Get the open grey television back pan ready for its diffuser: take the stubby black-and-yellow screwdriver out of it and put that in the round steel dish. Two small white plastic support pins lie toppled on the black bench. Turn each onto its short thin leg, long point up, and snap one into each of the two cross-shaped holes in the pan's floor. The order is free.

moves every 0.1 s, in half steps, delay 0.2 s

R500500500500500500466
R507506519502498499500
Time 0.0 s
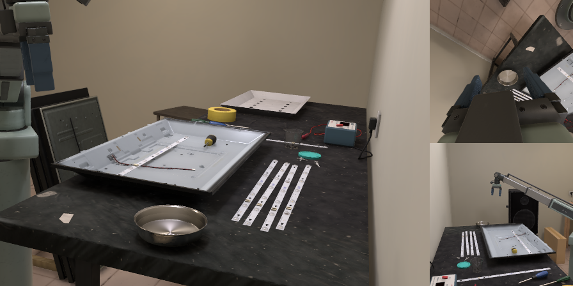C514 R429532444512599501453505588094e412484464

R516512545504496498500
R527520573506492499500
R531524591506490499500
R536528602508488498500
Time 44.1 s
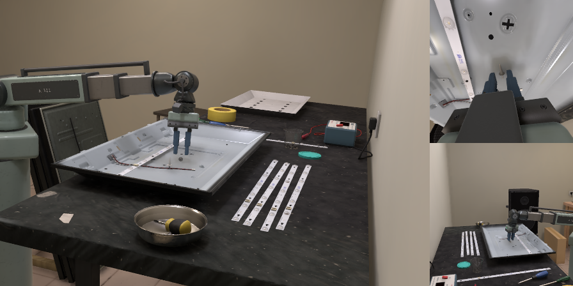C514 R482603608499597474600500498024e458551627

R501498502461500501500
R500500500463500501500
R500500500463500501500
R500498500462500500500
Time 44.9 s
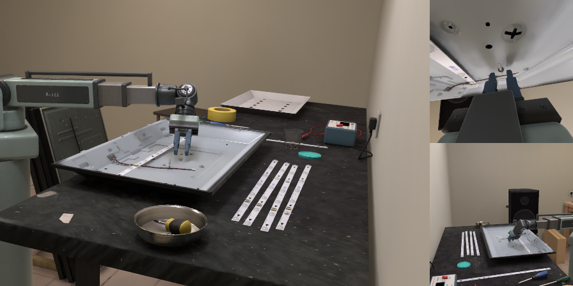C514 R481603608499566425600500498024e457566653

R501500502480500500500
R500500500489500501500
hold
hold
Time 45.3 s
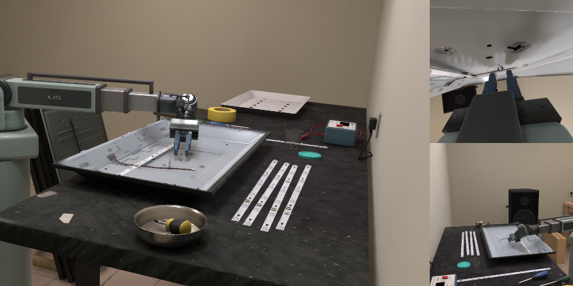C514 R482603609499553415600500498024e457572658

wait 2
R500504500
R499508498500500500494
R499510498
R500510500
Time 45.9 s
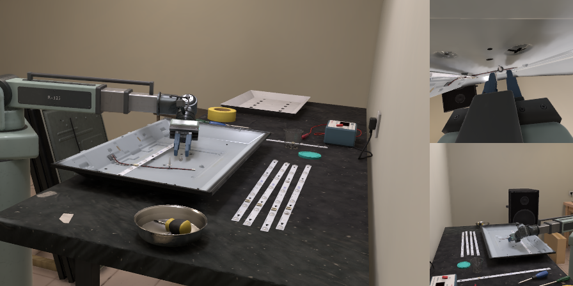C514 R482603609499553415600500498024e457572658

R501510502
R500510500
R500510500
R500506500
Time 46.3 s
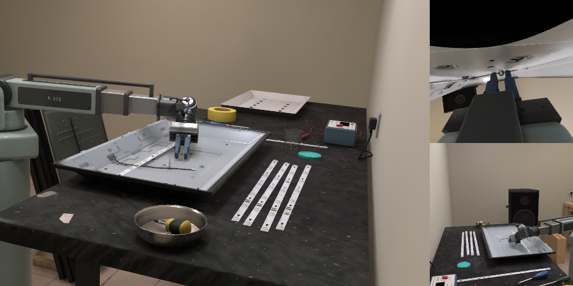C514 R481605609499553415600500498018e457574658

R500500500
hold
hold
hold
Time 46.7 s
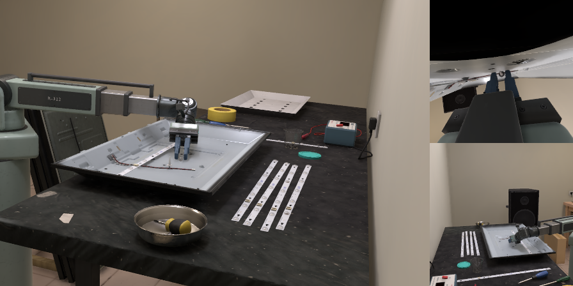C514 R481606608499553415600500498018e457575658

hold
hold
R500500500500500500482
hold
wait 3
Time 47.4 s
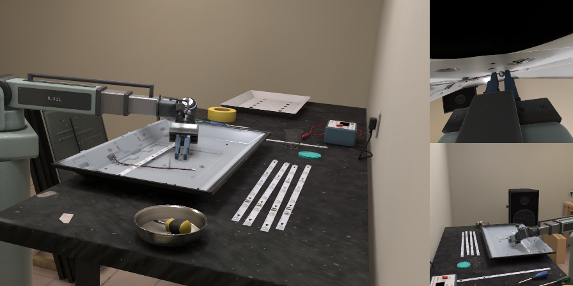C514 R481606608499553415600500498012e457575658

hold
hold
hold
R502490504504502494500
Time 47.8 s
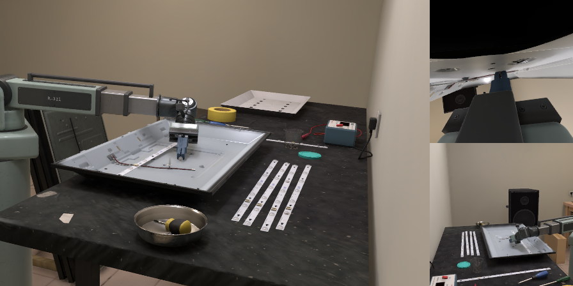C514 R481606608499553415600500498002e457575658

R503482507508504488500
R502484510512506479500
R504492514516506473500
R505496515519508469500
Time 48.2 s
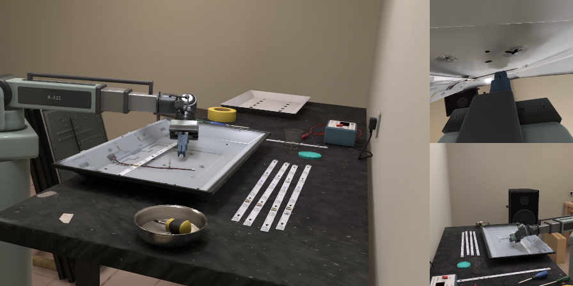C514 R482603609500556417600494496002e457572658

R505496515521510468500
R505496515521510468500
R505496515521510468500
R504496514522512470500
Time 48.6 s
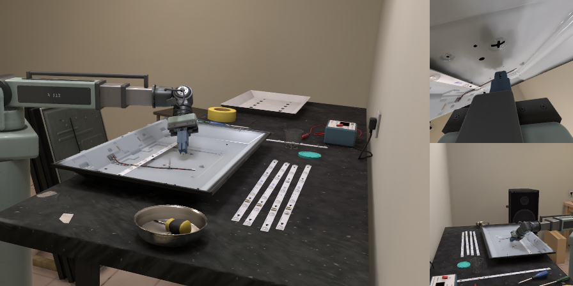C514 R483602613509566426595473487002e453566657

R504498514522512472500
R504496514522512472500
R505496515522512472500
R505496515522512472500
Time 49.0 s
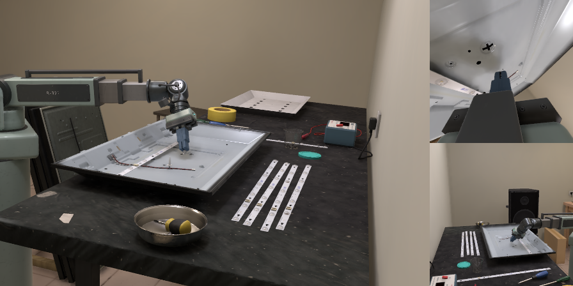C514 R484601616520575437584454472002e448560654

R504496514523512474500
R503496512526514475500
R503496512526514475500
R504498514526514475500
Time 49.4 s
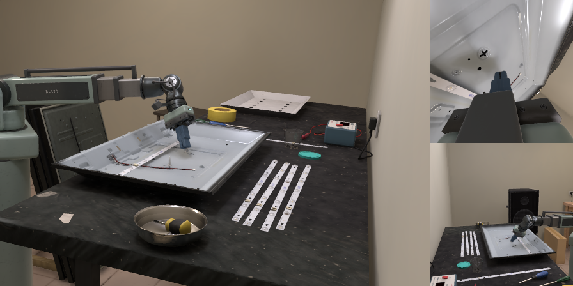C514 R485600619530580448570445455002e443557651

R504498514527514477500
R503496512527514477500
R503496512527514477500
R502498514528514479500
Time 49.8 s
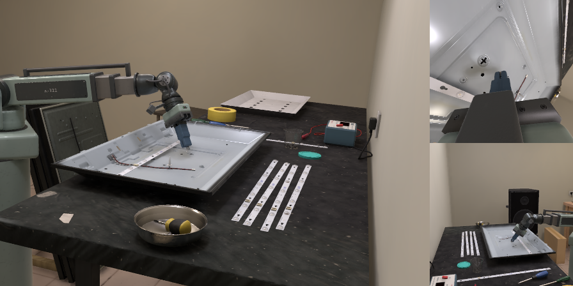C514 R486600622540583461555444437002e438556647

R504498514528514480500
R503498512530514480500
R502498510530514480500
R501498511529514482500
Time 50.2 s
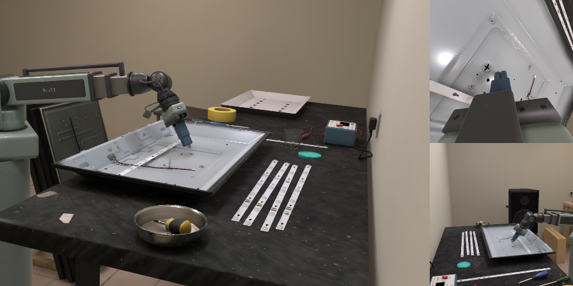C514 R486599625549583474539452421002e434555644

R503498512529514482500
R503498512532514483500
R503498512532512483500
R501500511533512485500
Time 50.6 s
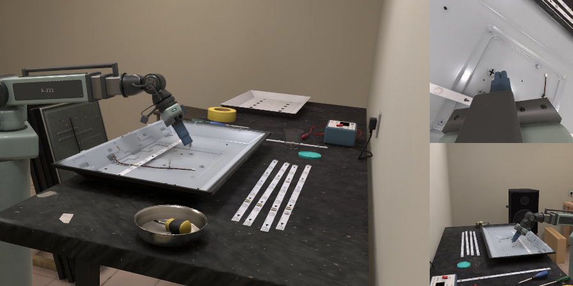C514 R487599627558580486524467409002e429556640

R501500511533514485500
R503500512533514485500
R502502510530510488500
R501510506523508492500
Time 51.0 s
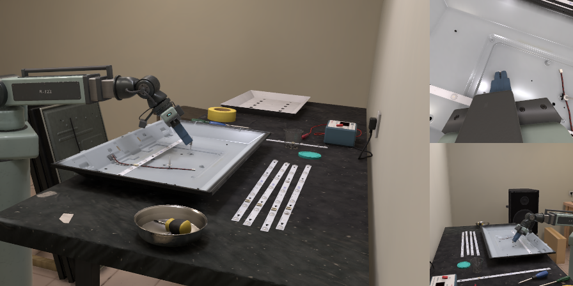C514 R487599629565576498513486402002e426558637

R500514504515506493500
R499510503507502497500
hold
hold
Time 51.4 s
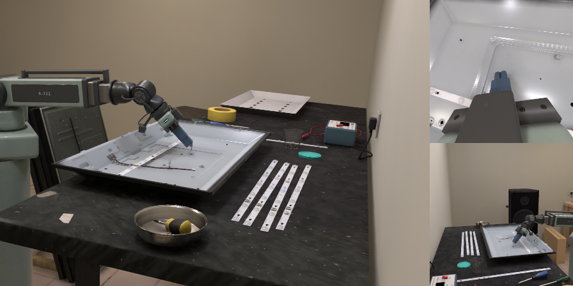C514 R487601631570571505508500400002e423562634

R500506500
R500512500
R500514500
R500514500
